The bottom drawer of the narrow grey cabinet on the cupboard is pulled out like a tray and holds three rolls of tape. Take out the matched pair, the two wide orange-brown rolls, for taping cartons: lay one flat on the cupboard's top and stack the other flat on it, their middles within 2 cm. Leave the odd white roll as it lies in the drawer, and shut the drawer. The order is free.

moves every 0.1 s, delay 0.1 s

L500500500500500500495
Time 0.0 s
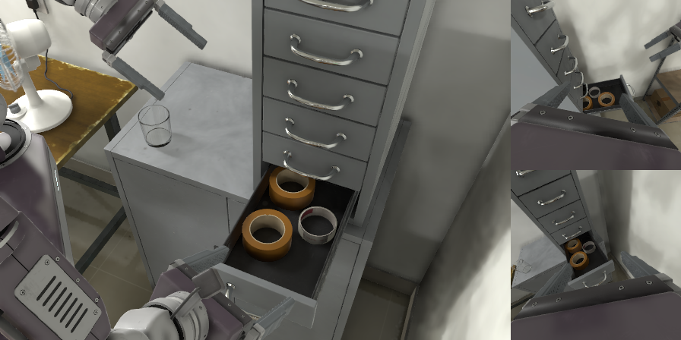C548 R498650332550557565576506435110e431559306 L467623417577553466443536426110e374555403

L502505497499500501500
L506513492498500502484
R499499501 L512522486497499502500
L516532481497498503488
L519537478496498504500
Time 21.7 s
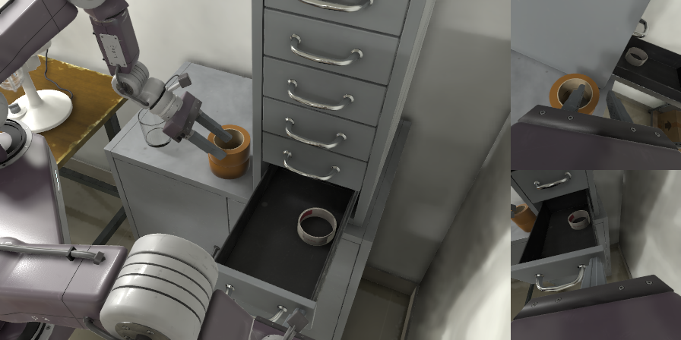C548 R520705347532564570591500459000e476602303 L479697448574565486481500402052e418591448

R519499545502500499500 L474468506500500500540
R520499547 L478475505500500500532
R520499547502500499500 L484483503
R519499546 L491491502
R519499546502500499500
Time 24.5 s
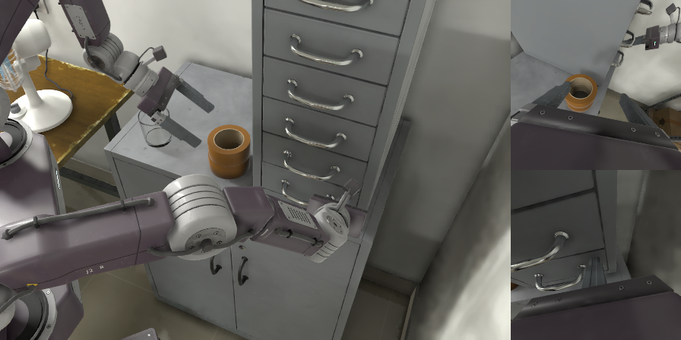C548 R548705409533558574591500459000e478626341 L469686451574565486481500402110e408580447

R483492474
R480492468500500500540
R479491466501500500540
R480492467500500500540
R483494474500499501540
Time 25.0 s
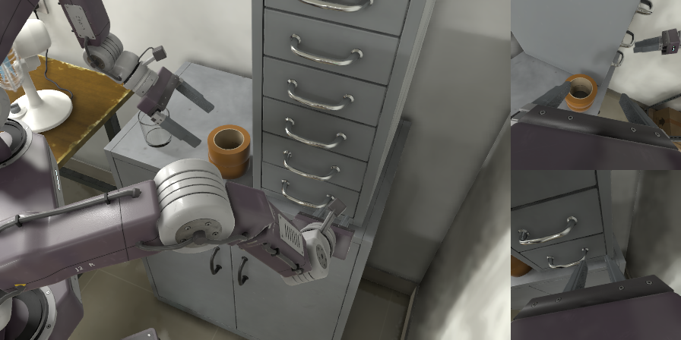C548 R538701394535557574591499458068e478610334 L469686451574565486481500402110e408580447

R488495482500499501540
R493497491500500500530
R497499497500500500500
hold
hold
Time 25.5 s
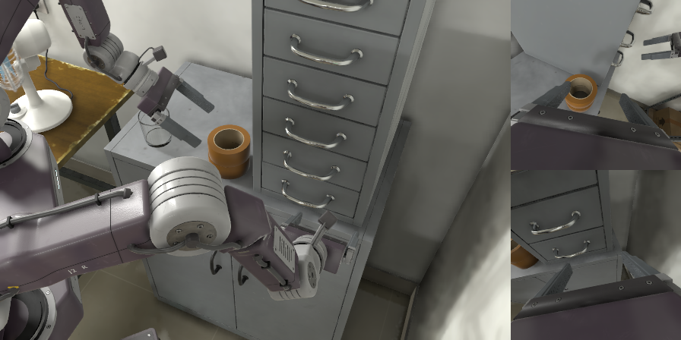C548 R535700389534557575591500459110e478607331 L469686451574565486481500402110e408580447

hold
hold
R499499499
hold
hold
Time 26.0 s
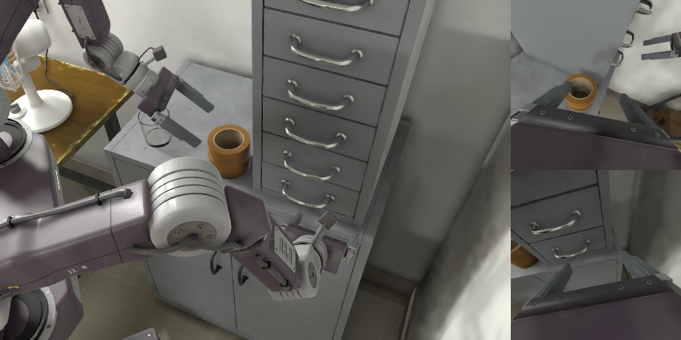C548 R535700389534557575591500459110e478607331 L469686451574565486481500402110e408580447

hold
hold
hold
hold
hold
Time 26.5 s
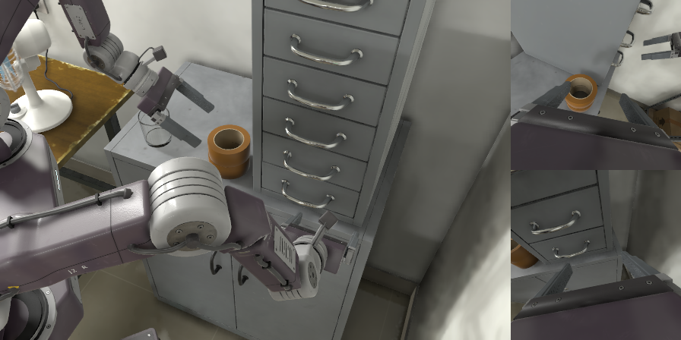C548 R535700389534557575591500459110e478607331 L469686451574565486481500402110e408580447

done
